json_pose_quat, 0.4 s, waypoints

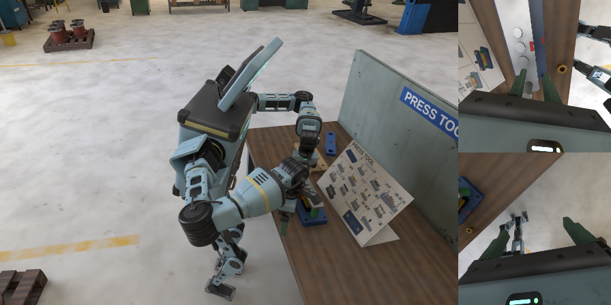R 345 -350 314, 0 1 -100, 0 -100 -1, 110. L 379 80 164, 0 0 -100, -100 -10 0, 33. Base. Camera 353 -1037 1087, -23 77 -60, 96 29 0
{"right": {"position": [0.345, -0.350, 0.314], "rotation": [0.003, -1.000, 0.000, -0.002], "gripper": 0.110}, "left": {"position": [0.379, 0.080, 0.164], "rotation": [0.001, -0.740, 0.673, -0.002], "gripper": 0.033}, "base": [0.000, 0.000, 0.000]}

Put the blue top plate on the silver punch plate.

{"base": [-0.017, 0.054, -0.127]}
